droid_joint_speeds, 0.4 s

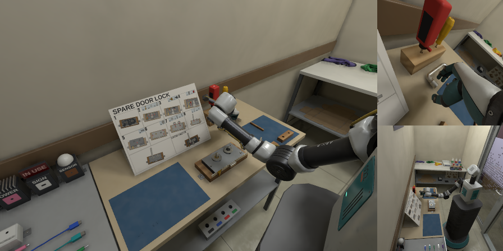R joints 30 10 82 -28 -95 75, 530 -409 876, 12 -2 -99, 12 -99 3, 42, tips 15 18 125, 24 76 125, 6 76 125, -10 40 66, -21 39 59. Torso joints 338. Base. Camera 175 288 1452, 52 -60 -61, -77 -64 -3

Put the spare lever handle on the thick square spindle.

[0.25, 0.06, -0.51, -0.01, -0.16, 0.69, 0.56, 0.000, 0.000, 0.000, 0.000, 0.000, 0.000, 0.000, 0.000, 0.000, 0.000, 0.000, 0.000, 0.000, 0.000, 0.000, 0.000, 0.000, 0.000, 0.000]
